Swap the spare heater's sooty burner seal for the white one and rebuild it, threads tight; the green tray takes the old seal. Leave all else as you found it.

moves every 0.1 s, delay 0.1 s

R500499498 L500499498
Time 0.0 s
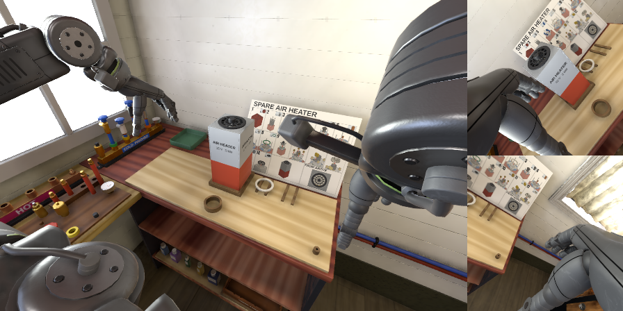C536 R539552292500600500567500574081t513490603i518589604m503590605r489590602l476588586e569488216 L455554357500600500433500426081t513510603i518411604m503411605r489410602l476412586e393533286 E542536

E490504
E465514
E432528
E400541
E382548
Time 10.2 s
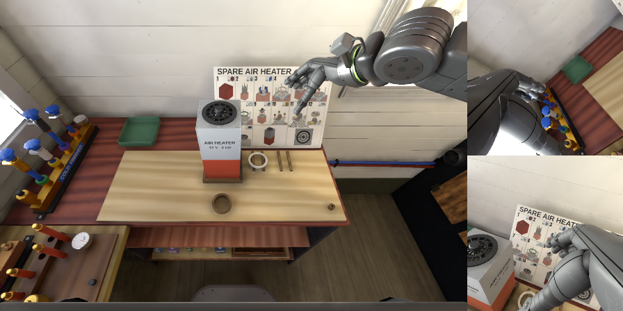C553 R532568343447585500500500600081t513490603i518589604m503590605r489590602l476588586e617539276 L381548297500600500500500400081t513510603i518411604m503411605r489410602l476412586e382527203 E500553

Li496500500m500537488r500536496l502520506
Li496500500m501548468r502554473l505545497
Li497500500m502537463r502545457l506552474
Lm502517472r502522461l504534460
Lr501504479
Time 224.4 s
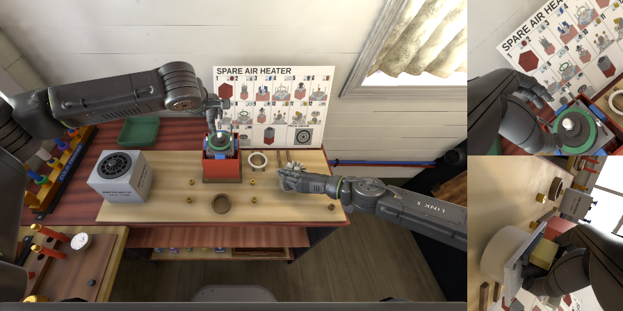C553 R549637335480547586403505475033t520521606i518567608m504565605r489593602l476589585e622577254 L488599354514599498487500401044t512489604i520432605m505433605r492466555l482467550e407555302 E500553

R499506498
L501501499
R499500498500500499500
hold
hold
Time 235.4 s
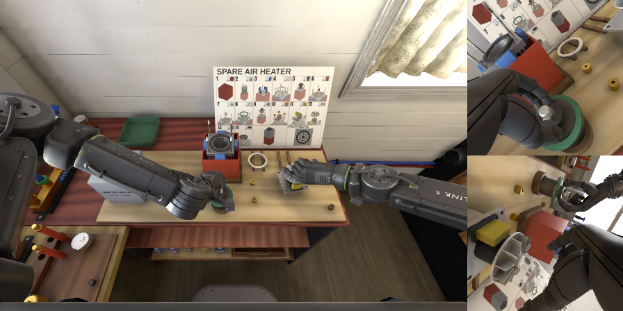C553 R548624335481547586403506475060t513490603i513588604m505537563r491534556l482532551e625566257 L490635318513599499486501401029t512480604i519439605m504440605r491464547l482465542e414557306 E500553

Lt500507500i500495500m501494500r500501504l500501503
Lr500502506l501501505
hold
Ll501501503
Lr500500502l500501502
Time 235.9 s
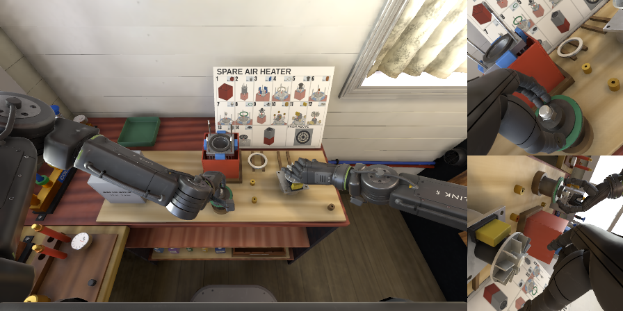C553 R548624335481547586403506475060t513490603i513588604m505537563r491534556l482532551e625566256 L490635318513599499486501401044t512489604i519432605m505432605r491466553l482467548e414557306 E500553

Ll500500502
L499496499r500500501
L499485499
L499473499e497481499
L500467499e497474499
L500467499
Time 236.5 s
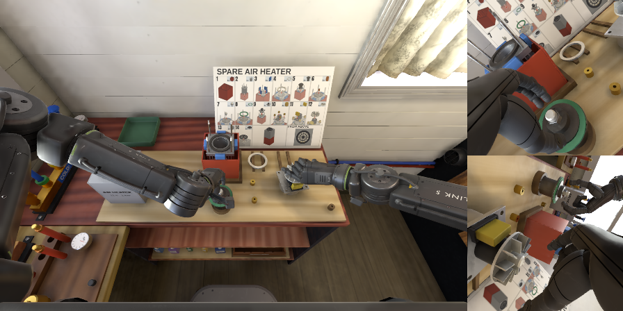C553 R548624335481547586403506475060t513490603i513588604m505537563r491534556l482532551e625566256 L489630318513599500486501401044t512489604i519432605m505432605r491466555l482467550e413555305 E500553

L500471499
R500499499 L499477499
hold
L499493499
hold
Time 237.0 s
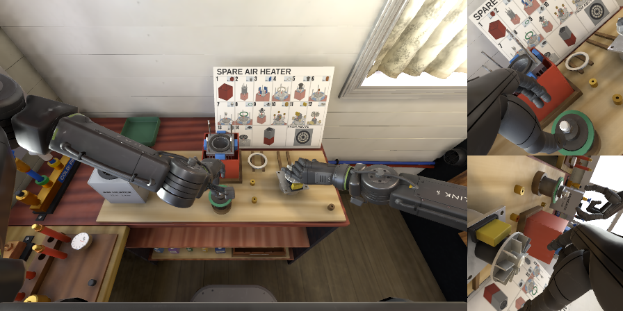C553 R549624335481547586403506475060t513490603i513588604m505537563r491534556l482532551e625566256 L490620318513599499486501401044t512489604i519432605m505432605r491466555l482467550e411547305 E500553

hold
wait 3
Lt500502501i500497501m500504499
Lt500509501i498490501m499517491
Lt500516500i495483500m499528476
Lt500518499i494483498m500524467
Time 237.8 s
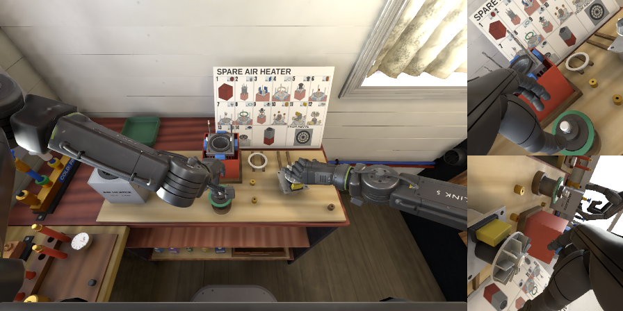C553 R549624335481547586403506475060t513490603i513588604m505537563r491534556l482532551e625566256 L490620318513599499486501401047t512494605i519426606m505443600r491466555l482467550e411547305 E500553

Lt500514498i495489497m501514468
Lm501505483
hold
Lm500501496
Lm500500497
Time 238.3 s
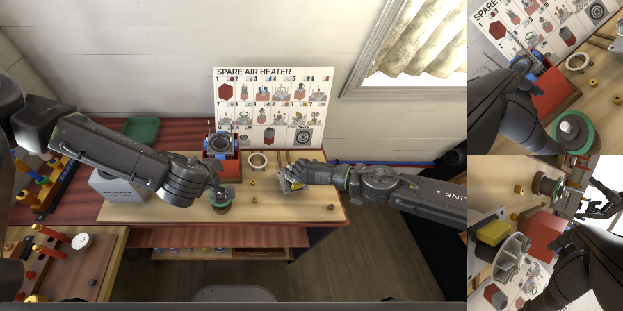C553 R549624335481547586403506475060t513490603i513588604m505537563r491534556l482532551e625566256 L490620318513599499486501401059t512511603i513415605m505464565r491466555l482467550e411547305 E500553

Lt500499500i500501500
L499494502500502500500t500494501i500506498
L499487506500505501500t501490499i500511491
L500478511499509503500t500487495i500509490
L500471514498512504500t500486488i500509487
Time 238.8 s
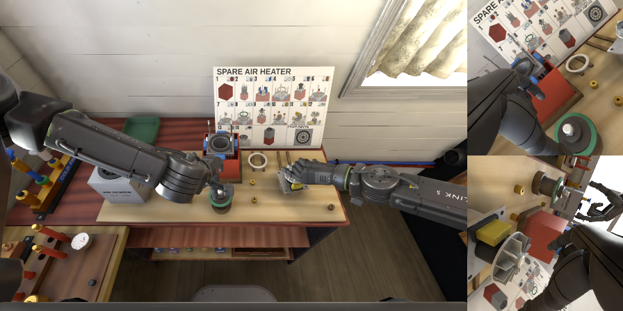C553 R549624335481547586403506475060t513490603i513588604m505537563r491534556l482532551e625566256 L489618319512599499483501401046t513503604i513425601m505463563r491466555l482467550e411545304 E500553

L500466518498514504500t500489488i501509493e495464490
L500463521498515505500t501490491i501510496
L500464526498515504500t501490496i501510499
L501467531498514504500t501491499i501512500
L502474537498510503500t501489500i501505500
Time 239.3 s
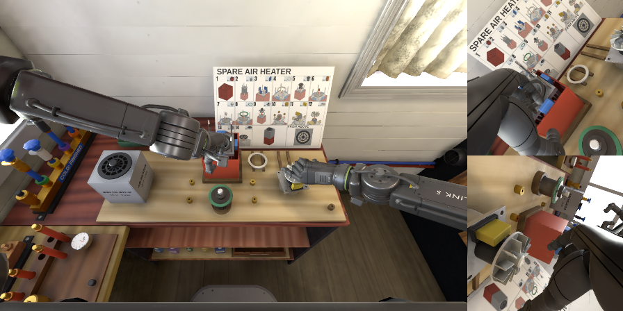C553 R549624335481547586403506475060t513490603i513588604m505537563r491534556l482532551e625566256 L490605328505600494464496407021t514485591i514439592m505463563r491466555l482467550e409532301 E500553

L503482541i501505500
L503490543500503500500i500503500e513496506
L503495544t500500499i500503499
L503498544t500497497i502511495m500500498r500500499l500500499
L503499543t500501500i500501500m500499500r500501500l501500500
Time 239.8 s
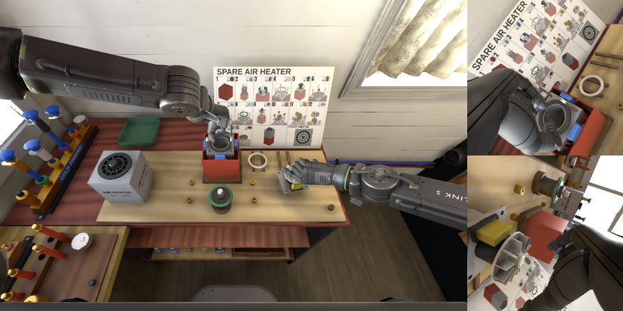C553 R549624335481547586403506475060t513490603i513588604m505537563r491534556l482532551e625566256 L491599344502600492457494410009t514476590i515447591m505464562r491466555l482467550e412528301 E500553

L503503540t500499500i500502500m500500501
L503507536t500501501i499495502m500500501r500500501
L502514529t500498501
L501520520e514513509
L500524511t500499500
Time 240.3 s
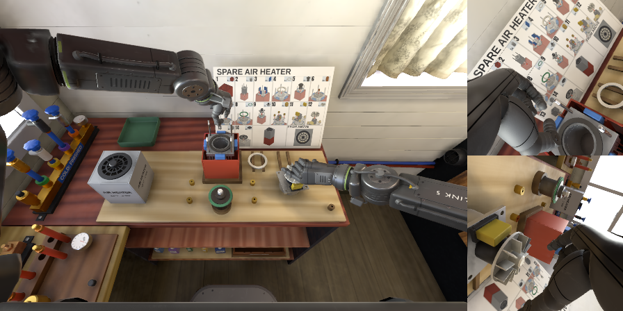C553 R549624335481547586403506475060t513490603i513588604m505537563r491534556l482532551e625566256 L493602360503600492457494410007t515475591i515447591m505463563r491466556l483467550e418532305 E500553

L500524504
L499522501
L499519499
L499516499
L499514499
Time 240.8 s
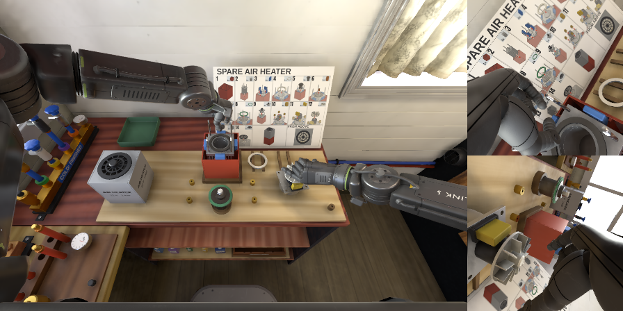C553 R549624335481547586403506475060t513490603i513588604m505537563r491534556l482532551e625566256 L493610362503600492457494410007t514474590i515447591m505463563r491466556l483467550e421536307 E500553

L499510499
hold
hold
hold
hold
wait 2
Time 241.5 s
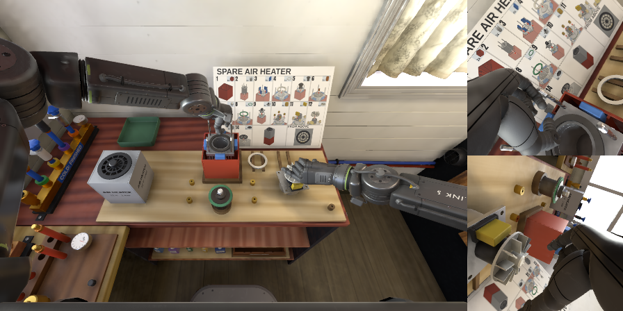C553 R549624335481547586403506475060t513490603i513588604m505537563r491534556l482532551e625566256 L493614362503600493457494410007t514474590i515447591m505463563r491466556l483467550e422539308 E500553

L499507498497500502500
L499515499495499503500
L500519499495499503500
L500519499496500502500
L499516499498500501500
L499512498
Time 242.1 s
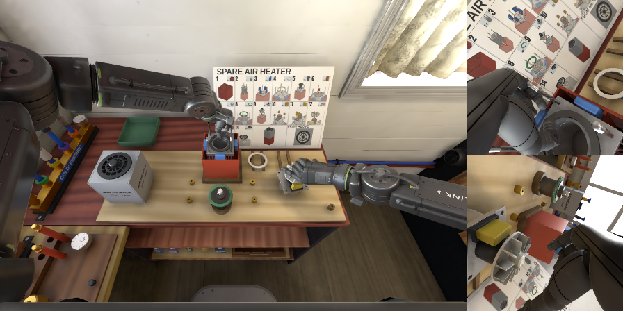C553 R549624335481547586403506475060t513490603i513588604m505537563r491534556l482532551e625566256 L493619362500599487458489410007t514474590i515447591m505463563r491466556l483467550e424542309 E500553

L498507498
hold
Li500500501
hold
Li500500502
hold
L499502498i499500502
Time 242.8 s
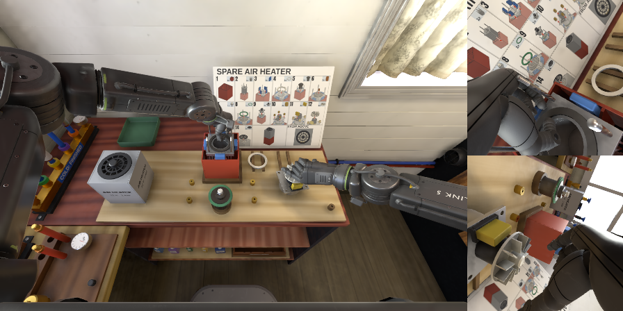C553 R549624335481547586403506475060t513490603i513588604m505537563r491534556l482532551e625566256 L493622362500599487458488410006t514474590i515447591m505463562r491466556l483467550e425544310 E500553

Lt500496500i500503501
Li500504501
Lt500496500
Lt500497500i500504501
Li500504501
Lt500503500i500504501
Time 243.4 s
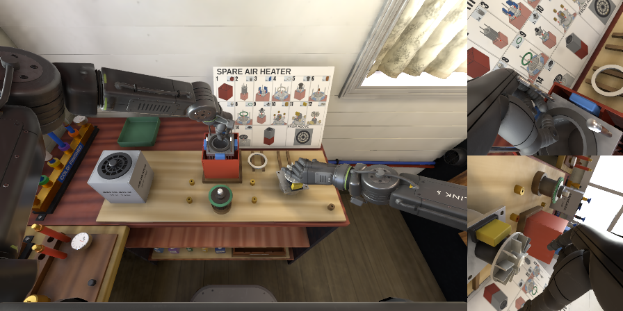C553 R549624335481547586403506475060t513490603i513588604m505537563r491534556l482532551e625566256 L493622362500599487458488410000t514470590i515452591m505463562r491466556l483467550e425544310 E500553

hold
Lt500499499i500501499r500500499l500500499
Lt501496498i501502498m500500498r500500497l500500498
Lm500500497
Lt500496499i500503499l500500498
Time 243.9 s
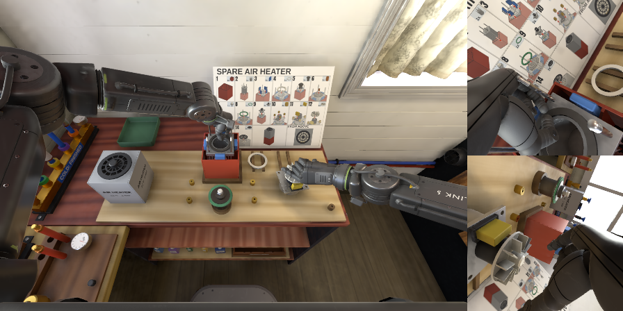C553 R549624335481547586403506475060t513490603i513588604m505537563r491534556l482532551e625566256 L493622362500599487458488410000t515470589i516454590m505463561r492466554l482467549e425544310 E500553

Lt500496499i500504499m500500497r500500498l500500498
Lt500495499m500500497r500500498
Lr500500498l501500498
hold
Li501505498m500500497r500500498l500499498
hold
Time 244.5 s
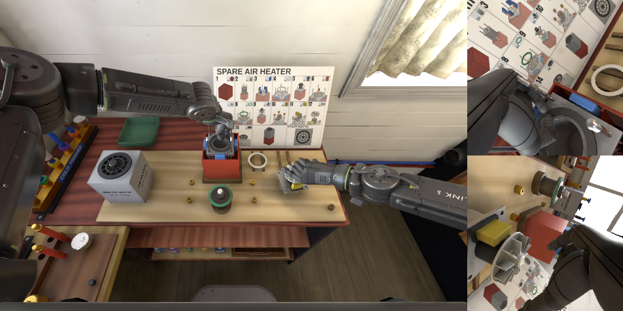C553 R549624335481547586403506475060t513490603i513588604m505537563r491534556l482532551e625566256 L493622362500599487458488410000t514470590i516454591m505463557r492466551l483467546e425544310 E500553

L499500499
L499497498m500499498r500499498l500500498e502496500
L499493498
L499489498
L498486498t501495498i501507497r500499499l500499499
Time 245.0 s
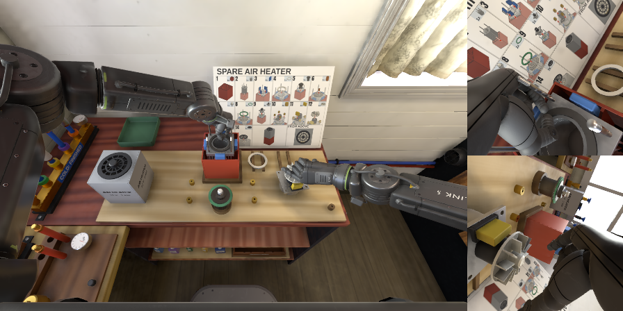C553 R549624335481547586403506475060t513490603i513588604m505537563r491534556l482532551e625566256 L493621362499599487458488410000t515470590i516454591m505463553r492466548l482466544e425542310 E500553

L498484497
L498484497t500496499
L498483497r500499499
L498481497
L498479496t501495498i501504498
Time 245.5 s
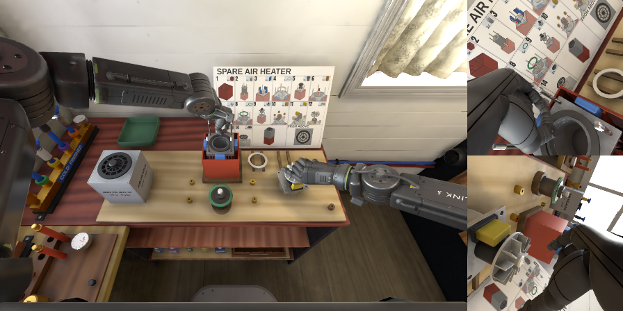C553 R549624335481547586403506475060t513490603i513588604m505537563r491534556l482532551e625566256 L493615361499599487458488410000t515467589i516458590m505462553r492465547l482465543e424539309 E500553

L498478496
L498480497
Lt500499500i500501500
Lm500500502r500500502l501500502
Lr500501503l501501502
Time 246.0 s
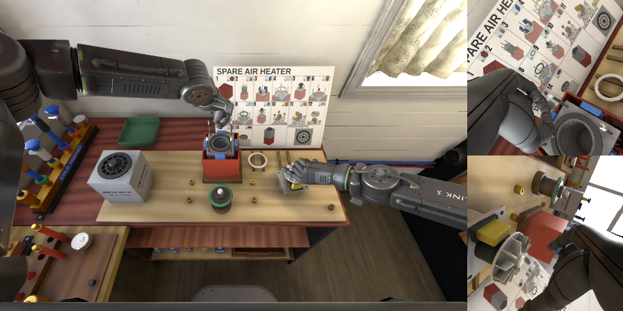C553 R549624335481547586403506475060t513490603i513588604m505537563r491534556l482532551e625566256 L492608360500599487458488410000t515466590i517458591m505462553r492464547l482465543e422536308 E500553

Lt500499499m500501503l501501502
Ll500501502
Lr500500501
Lm500500501
hold
Lt501498499i500502499
hold
Lt500498499
hold
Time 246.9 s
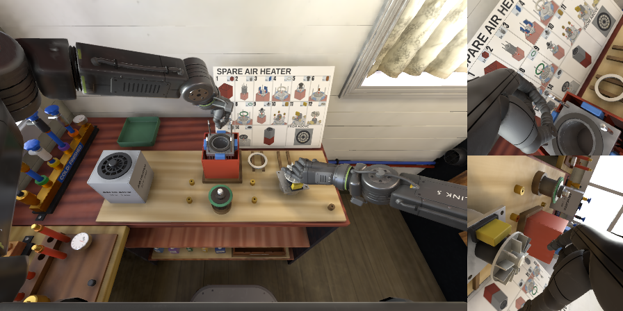C553 R549624335481547586403506475060t513490603i513588604m505537563r491534556l482532551e625566256 L492607360499599487458488410000t514467590i516457591m505463557r492465550l482466546e422535307 E500553

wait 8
L500505500502500499500
L500510502504500498500t500501500i499498500m500500502r500500502l500500501
L501514502505501498500t500505501i499493501m500499503l500501503
L500514502504501498500t500507501i498490501m500499503r499499503l500501503
L500510501i499492500m500499503r500500502l500501503
L500505500502500499500r500500502
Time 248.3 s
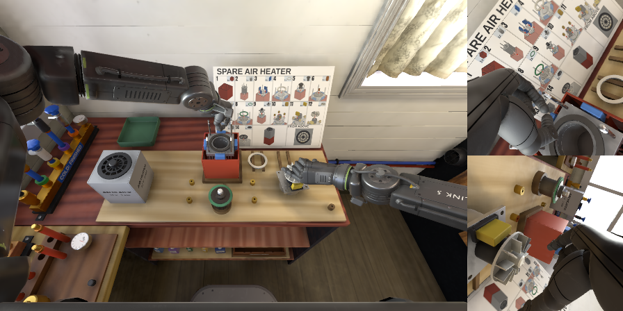C553 R549624335481547586403506475060t513490603i513588604m505537563r491534556l482532551e625566256 L493611361501600491458492410001t514470590i515452592m505463559r492465552l482467548e422538308 E500553

Lm500500501
Lm500501501r500501501
L499499499
hold
Lr500501501
hold
L499501499499500500500
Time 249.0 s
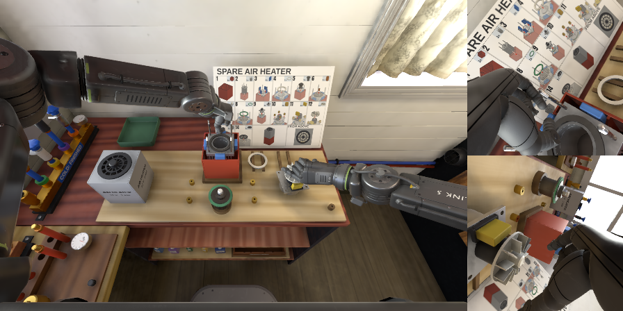C553 R549624335481547586403506475060t513490603i513588604m505537563r491534556l482532551e625566256 L493613362502600492457494410006t514474591i515447591m506463562r492466555l482468550e422539308 E500553

L498508499498500501500
L498516499496500501500
L499521499495500502500
L499521500
L499518499
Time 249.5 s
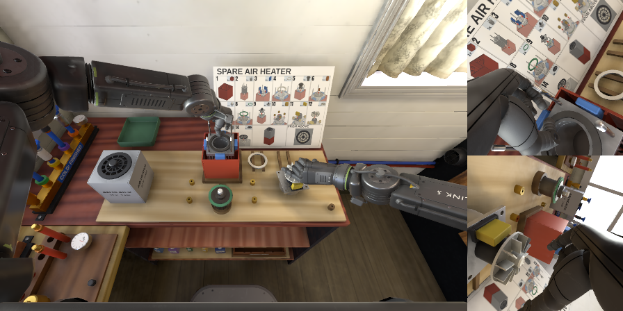C553 R549624335481547586403506475060t513490603i513588604m505537563r491534556l482532551e625566256 L493617362500599488458489410006t514474591i515447591m506463562r492466556l482468550e423541309 E500553

L499514499499499500500e507506503
Le505503502
hold
Li500499501
hold
hold
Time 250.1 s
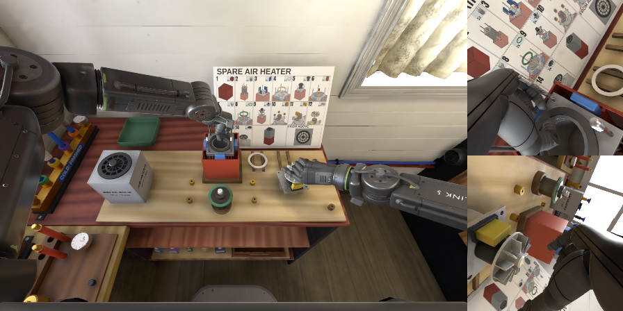C553 R549624335481547586403506475060t513490603i513588604m505537563r491534556l482532551e625566256 L493622362500599487458488410006t514474591i515448590m506463562r492466556l482468550e425543310 E500553

L499502498i499499502
Lt500498500i499500502
Lt500495500i500503502
Lt500500499i500504501
Lt500500499
Li500504501
Li500504501
hold
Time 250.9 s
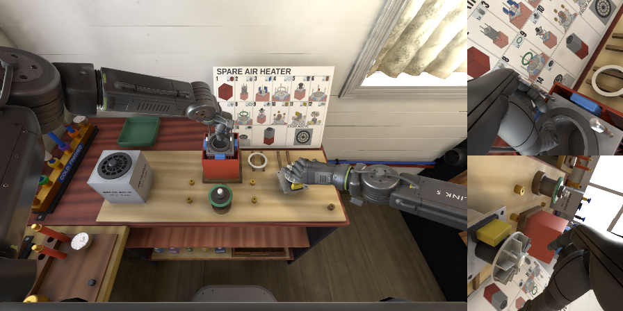C553 R549624335481547586403506475060t513490603i513588604m505537563r491534556l482532551e625566256 L493622362500599487458488410004t514474591i516453591m506463562r492466556l482468550e425544310 E500553

Li500503501
Lt501497499i500501500
Lt501494498i501502499m500500498r500500498l501499498
Lt501493497i501503498m500500497
Lr500500497
Lm500500497l501500498
Li500504499r500500498
Lm500500497r500500498l500500498
